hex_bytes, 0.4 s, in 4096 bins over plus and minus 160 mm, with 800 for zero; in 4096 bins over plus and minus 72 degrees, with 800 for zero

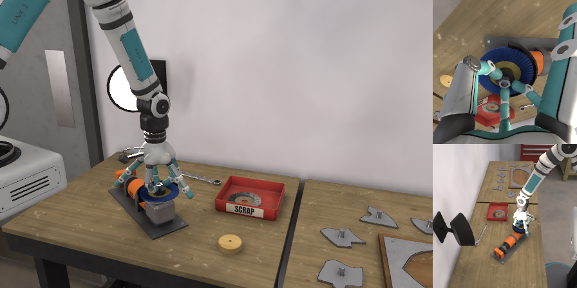R -167 495 904, 0 100 0, 28 0 96, 26, tips 0 -21 133, 113 -37 129, 13 17 132, -12 17 133, -112 -36 130. Base. Camera 1480, 0 37 93, 100 0 0

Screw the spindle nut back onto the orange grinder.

7FA7FF7FD804803309D5C800800800800800800800800800800800800800800800800800800
